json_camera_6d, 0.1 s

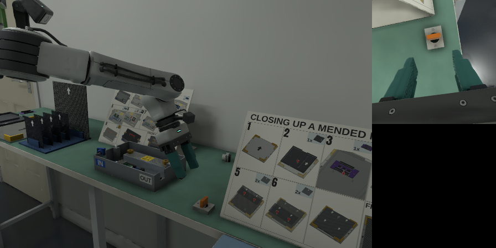R 3 126 782, 38 92 2, -55 24 -80, 56. Base. Camera 452, 1 -96 -29
{"arm": {"position": [0.003, 0.126, 0.782], "rotation": [0.744, -0.297, -0.599, -0.547, 0.244, -0.801], "gripper": 0.056}, "base": [0.000, 0.000, 0.000]}

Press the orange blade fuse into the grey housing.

{"arm": {"position": [0.019, 0.130, 0.769], "rotation": [0.744, -0.305, -0.595, -0.546, 0.236, -0.804], "gripper": 0.056}, "base": [0.000, 0.000, 0.000]}
